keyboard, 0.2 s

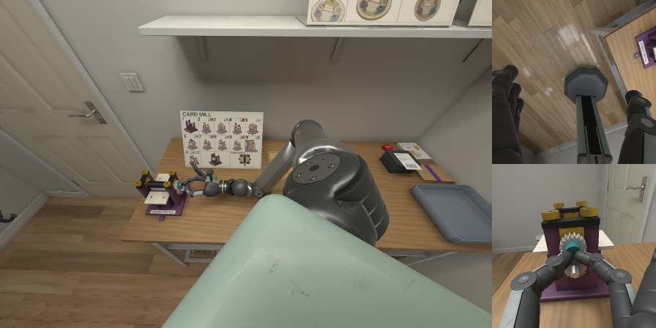R -254 581 398, -100 1 6, 6 0 100, 1, tips 0 -10 145, 23 100 131, 0 8 146, -23 103 129. L -549 329 85, 0 100 0, 59 0 81, 126, tips 0 76 145, 23 -74 147, 0 -74 147, -23 -74 147. Base. Head -54 48. Camera 702, 0 75 67, 100 0 0

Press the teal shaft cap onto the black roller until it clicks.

R> a5 x1 thumb 0 -1 0
